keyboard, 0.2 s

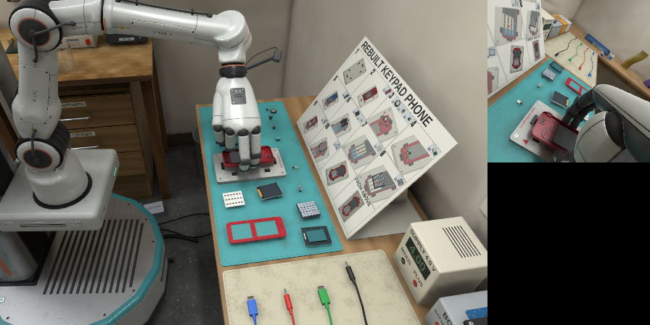R 19 662 724, 1 100 0, 14 0 -99, 52, tips 21 30 176, 34 102 178, 9 103 177, -14 61 80, -31 60 72. Base. Camera 704, 2 69 72, 100 -2 0

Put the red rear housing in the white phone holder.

> d2 f3 s5 x15
